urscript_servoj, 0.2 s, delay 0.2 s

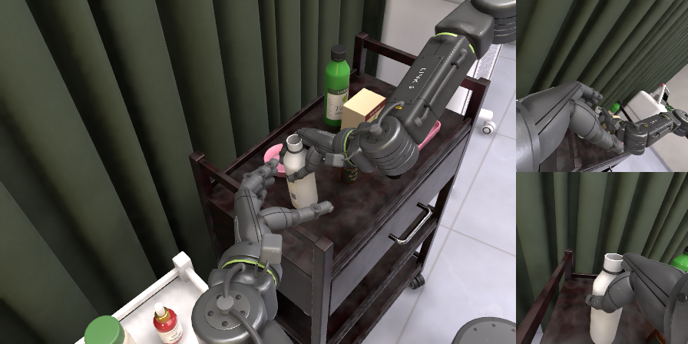R joints 86 7 -112 89 23 -75 147, 604 62 837, 46 36 -81, 81 -53 23, 27, tips 18 17 104, 17 56 104, 5 57 109, -12 62 102, -25 54 91. L joints 77 78 -87 100 -7 44 169, 489 227 1013, -26 -95 -18, -97 26 -1, 80, tips 13 7 104, 18 -86 105, 4 -86 105, -11 -86 102, -23 -84 88. Torso joints 641. Camera 296 541 1440, 42 -53 -73, -83 -55 -8
servoj([1.4926, 0.1290, -1.9547, 1.5502, 0.3992, -1.3127, 2.5570]) # right
rq_move(170) # right
set_thumb([0.018, 0.017, 0.104]) # right
set_index([0.017, 0.056, 0.104]) # right
set_middle([0.005, 0.057, 0.109]) # right
set_ring([-0.012, 0.062, 0.102]) # right
set_little([-0.025, 0.054, 0.091]) # right
servoj([1.3492, 1.3548, -1.5220, 1.7479, -0.1175, 0.7733, 2.9439]) # left
rq_move(2) # left
set_thumb([0.013, 0.007, 0.104]) # left
set_index([0.018, -0.086, 0.105]) # left
set_middle([0.004, -0.086, 0.105]) # left
set_ring([-0.011, -0.086, 0.102]) # left
set_little([-0.023, -0.084, 0.088]) # left
set_torso([0.641])

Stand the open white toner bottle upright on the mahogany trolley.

servoj([1.4547, 0.1490, -1.9768, 1.5848, 0.2784, -1.3308, 2.6524]) # right
rq_move(215) # right
set_thumb([0.014, 0.036, 0.100]) # right
set_index([0.017, 0.054, 0.104]) # right
set_middle([0.004, 0.042, 0.103]) # right
set_ring([-0.011, 0.057, 0.101]) # right
set_little([-0.020, 0.055, 0.091]) # right
set_thumb([0.013, 0.007, 0.105]) # left
set_index([0.018, -0.086, 0.106]) # left
set_little([-0.023, -0.085, 0.087]) # left
